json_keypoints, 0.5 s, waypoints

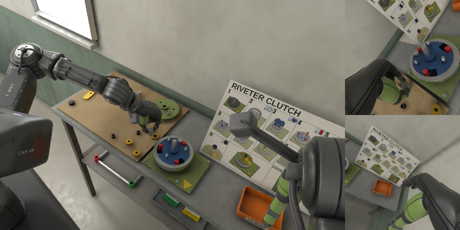R 357 -339 382, 0 0 -100, 100 0 0, 96, tips 15 -12 123, 21 106 124, 4 106 125, -13 107 122, -28 104 102. L 472 103 100, 0 1 -100, -94 35 1, 5, tips 15 -32 124, 16 -61 125, 7 -44 64, -10 -41 57, -22 -41 51. Base. Camera 79 -305 736, 56 44 -70, 67 -74 7
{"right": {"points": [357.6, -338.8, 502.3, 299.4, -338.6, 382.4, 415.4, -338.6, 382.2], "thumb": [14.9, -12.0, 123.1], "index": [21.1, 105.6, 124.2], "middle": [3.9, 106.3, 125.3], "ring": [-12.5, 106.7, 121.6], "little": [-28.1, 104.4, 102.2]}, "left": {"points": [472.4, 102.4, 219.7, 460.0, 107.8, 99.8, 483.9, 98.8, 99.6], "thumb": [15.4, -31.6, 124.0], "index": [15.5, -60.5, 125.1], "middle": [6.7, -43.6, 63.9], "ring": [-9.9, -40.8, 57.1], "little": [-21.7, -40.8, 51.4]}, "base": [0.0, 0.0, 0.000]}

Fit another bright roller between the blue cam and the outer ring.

{"right": {"points": [357.4, -340.0, 502.0, 299.3, -339.8, 382.0, 415.3, -339.8, 381.9]}, "left": {"points": [447.9, 26.3, 230.8, 437.3, 30.0, 110.9, 456.5, 24.7, 110.7], "thumb": [17.2, -48.4, 118.4], "index": [17.9, -46.1, 119.9], "middle": [6.6, -43.5, 64.3], "ring": [-9.8, -43.5, 55.4], "little": [-21.6, -41.7, 50.5]}, "base": [-0.2, -0.8, -0.001]}
